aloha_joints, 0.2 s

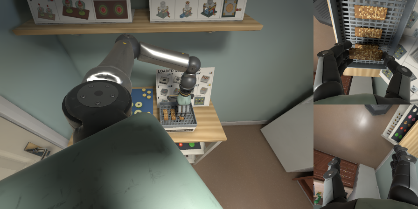R joints -36 139 49 110 -76 35 58, 490 -272 460, 0 0 -100, 0 100 0, 126, tips 0 -75 145, 23 74 147, 0 74 147, -23 74 147. L joints 77 64 -94 105 -77 -9 11, 462 364 159, 0 0 -100, 50 87 0, 79, tips 0 49 144, 23 -41 147, 0 -48 146, -23 -40 146. Torso joints 925. Base. Head 58 52. Camera 95 65 785, 33 52 -79, 85 -53 0
[1.352, 1.114, -1.638, 1.834, -1.341, -0.162, 0.186, 0.63, 0.000, 0.049, 0.144, 0.023, -0.041, 0.147, 0.000, -0.048, 0.146, -0.023, -0.040, 0.146, -0.625, 2.422, 0.852, 1.915, -1.334, 0.616, 1.016, 1.00, 0.000, -0.075, 0.145, 0.023, 0.074, 0.147, 0.000, 0.074, 0.147, -0.023, 0.074, 0.147, 0.925, 0.000, 0.000, 0.000, 1.008, 0.910]

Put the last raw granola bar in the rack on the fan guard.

[1.399, 0.989, -1.728, 1.695, -1.275, -0.138, 0.172, 0.51, 0.000, 0.044, 0.145, 0.023, -0.041, 0.146, 0.000, -0.040, 0.146, -0.023, -0.040, 0.146, -0.621, 2.423, 0.852, 1.913, -1.338, 0.622, 1.014, 1.00, 0.000, -0.075, 0.145, 0.023, 0.074, 0.147, 0.000, 0.074, 0.147, -0.023, 0.074, 0.147, 0.922, 0.000, 0.000, 0.000, 1.007, 0.910]
